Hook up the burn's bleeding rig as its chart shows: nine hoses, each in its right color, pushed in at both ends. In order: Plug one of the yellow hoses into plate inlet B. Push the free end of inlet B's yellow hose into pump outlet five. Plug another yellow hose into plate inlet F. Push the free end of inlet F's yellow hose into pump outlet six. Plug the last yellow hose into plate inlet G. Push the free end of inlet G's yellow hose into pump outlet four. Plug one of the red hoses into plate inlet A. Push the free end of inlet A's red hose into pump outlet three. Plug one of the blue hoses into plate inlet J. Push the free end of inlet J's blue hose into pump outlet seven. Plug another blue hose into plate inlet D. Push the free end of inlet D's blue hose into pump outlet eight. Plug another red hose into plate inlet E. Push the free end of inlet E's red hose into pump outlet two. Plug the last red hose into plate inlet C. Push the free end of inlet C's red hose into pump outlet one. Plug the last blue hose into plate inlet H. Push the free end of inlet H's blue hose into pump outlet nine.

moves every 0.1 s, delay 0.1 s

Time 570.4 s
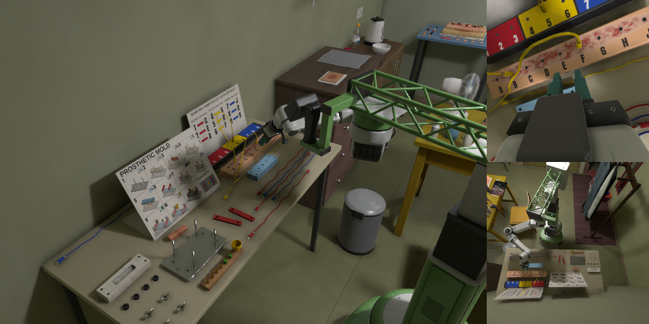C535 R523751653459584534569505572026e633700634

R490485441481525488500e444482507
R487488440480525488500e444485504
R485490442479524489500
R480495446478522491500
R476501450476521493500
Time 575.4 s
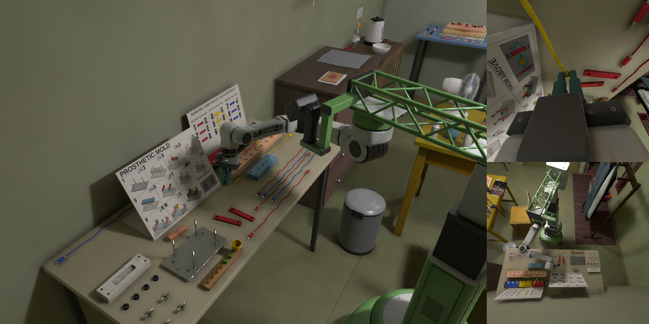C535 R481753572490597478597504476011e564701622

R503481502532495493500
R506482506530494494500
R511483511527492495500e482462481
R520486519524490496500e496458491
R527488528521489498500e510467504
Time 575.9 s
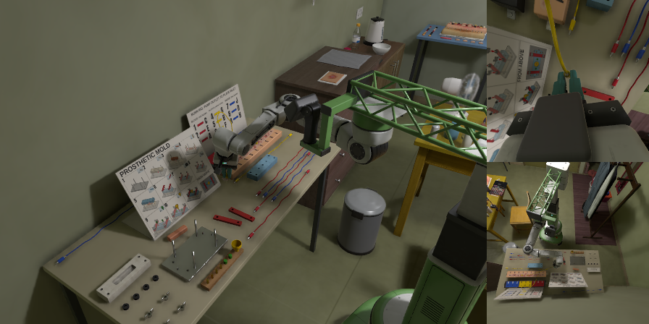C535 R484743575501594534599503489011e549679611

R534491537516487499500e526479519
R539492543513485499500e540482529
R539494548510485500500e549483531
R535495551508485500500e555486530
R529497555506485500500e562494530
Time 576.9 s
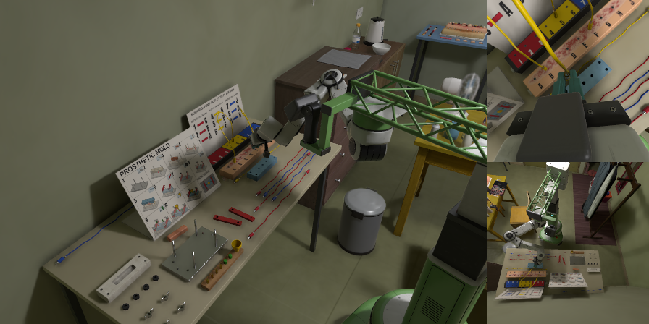C535 R513738628473576559591500541011e599664634

R495507558500492500500e526509504
R489508555500493500500e510509502
R481510551e495511502
R476512548500498501500e485514502
R473514543
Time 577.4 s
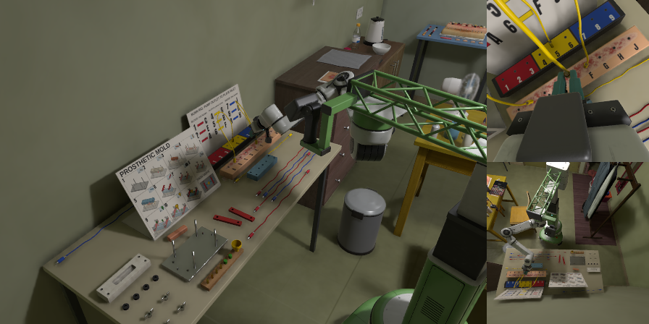C535 R511742656466576555584499554011e610668635

R473514539500500500500
R475516533e473517499
R479516528
R484514521
R488512515
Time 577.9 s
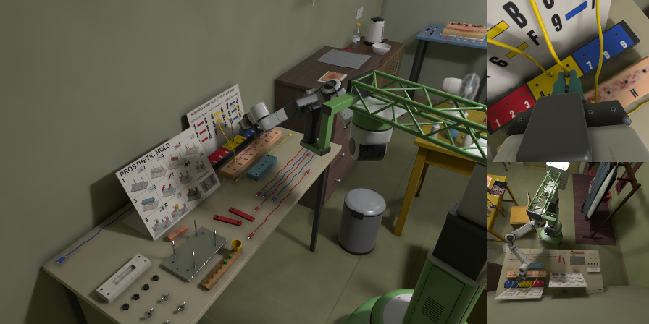C535 R498750679465576554584499555011e598677636

R491508509
R494505504
R498502502
hold
R500500499
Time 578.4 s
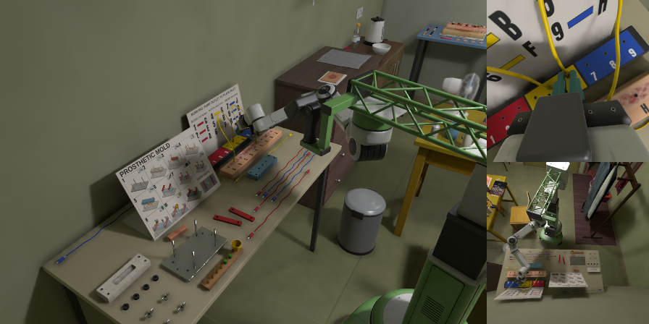C535 R493755685465576555584500555011e593682635

hold
hold
hold
R499502500
R499506500
R500508500
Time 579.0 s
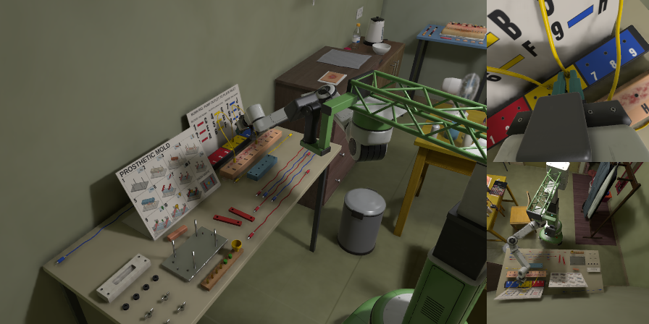C535 R493755685465576554584500555011e593682635

R500508500e499505500
R500507500e498501501
R500505500e499501501
hold
hold
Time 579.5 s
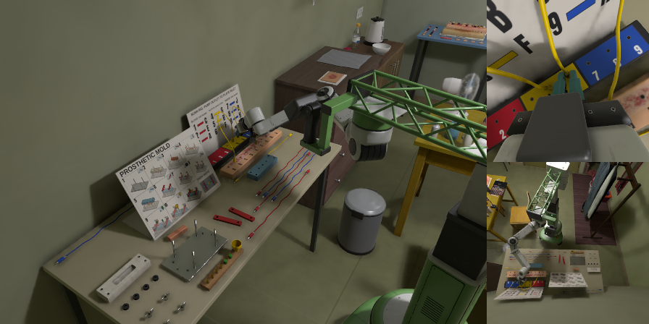C535 R493759685465576555584500554011e592684635

hold
R501508499499500499500
R501514499498500499500
R502518498497500498500
R503521497496500497500
R503524497
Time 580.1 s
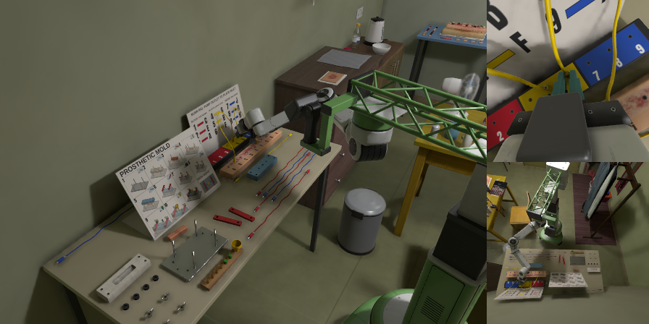C535 R493760685464576555584500555010e592686635

R503524497
R503522497
R503521497
R502515497496501498500
R501509498497500498500e496498499
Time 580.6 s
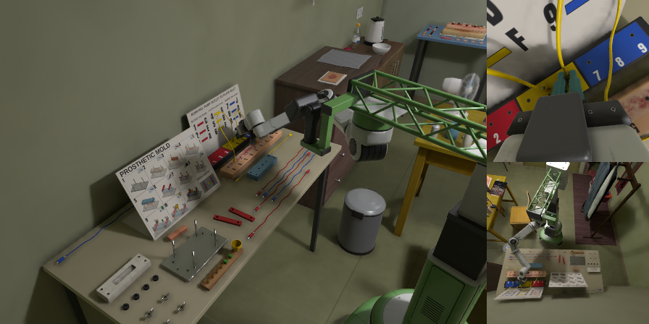C535 R493762686464575555584500555011e592688635

R501502498498500499500e498495500
R500497499499500500500e500495500
R500496499500500500500
hold
hold
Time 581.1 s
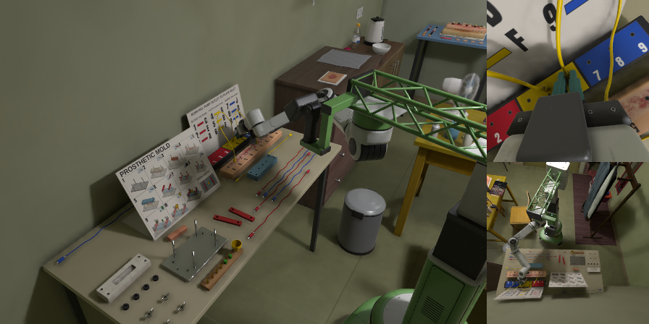C535 R493762686465576554584500554010e592686635

R500496499500500500516
hold
R502494496
R505490491
R509485486
R513478480
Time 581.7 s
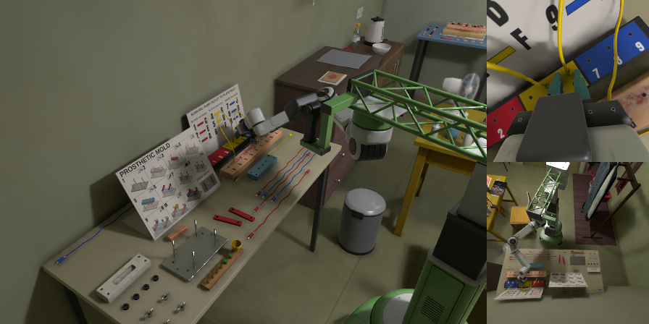C535 R493760684465576554584500555025e593684635

R518469474e523473502
R521463468e525466500
R523460462500500500500e525462497
R526462460e526463495
R529468458499499499500e527468494
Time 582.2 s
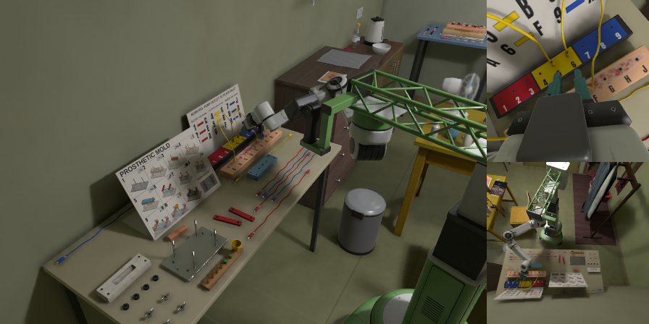C535 R502745671464576555584500555026e605670636

R531477459498499498500e529481496
R532488466496497495500e528492497
R533498475493494490500e527498498
R533504487490490486500e524497497
R532508497487487482500e520499498
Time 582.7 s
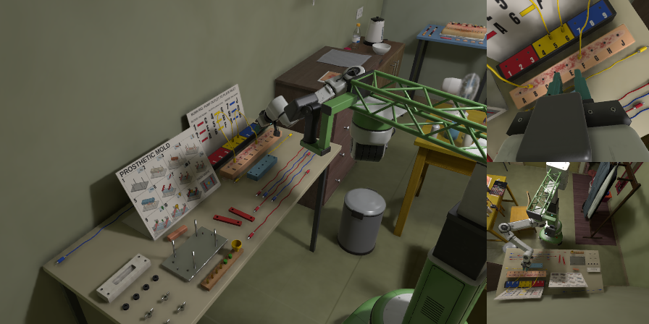C535 R518732650466580550582498558026e621660633

R531510508484485479500e510501499
R530511514482483477500e498497499
R529510517482483476500e486498501
R529509517482482476500e479502503
R527510517483481476500
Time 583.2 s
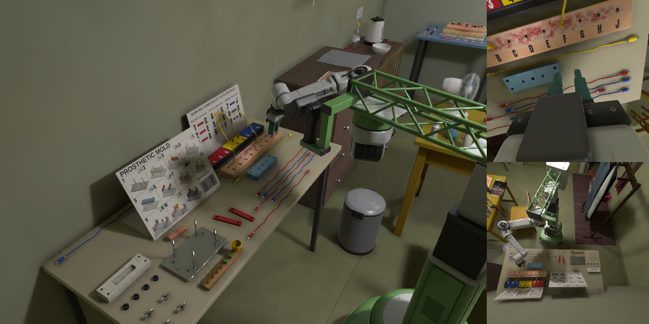C535 R535737653490597520561490579026e624660633

R525510519486481477500
R522511521490479478500
R519513524494476479500
R514514526499474481500
R511515527503472483500e475509500
